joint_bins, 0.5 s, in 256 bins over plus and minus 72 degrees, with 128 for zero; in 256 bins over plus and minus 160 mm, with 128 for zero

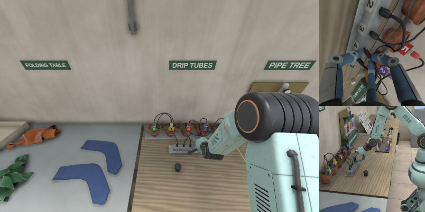R joints 5 32 124 2 -29 0, 558 -54 899, 71 -8 -70, 69 -7 72, 19, tips 0 -34 147, 8 3 145, -9 3 146. Torso joints 282. Base. Camera 60 210 1550, 82 0 -58, 0 -100 0

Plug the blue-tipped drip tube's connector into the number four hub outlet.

127 127 126 130 134 127 7 128 128 128 128 128 128 128 128 128 128 128 128 128
